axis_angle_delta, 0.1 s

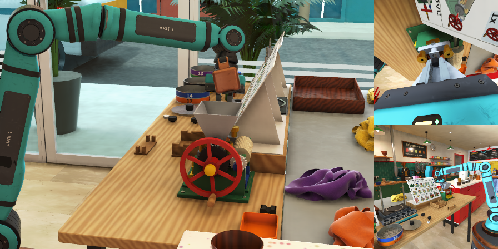R 695 180 961, -2 -37 -93, 100 -7 0, 17. Base. Camera 775 -1351 1414, -11 95 -30, 99 12 1

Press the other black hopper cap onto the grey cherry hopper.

position: 0.0 -0.2 -0.5; rotation: -0.96 -0.28 0.00 0.4; gripper: 0.0
base: 0.0 0.0 0.0
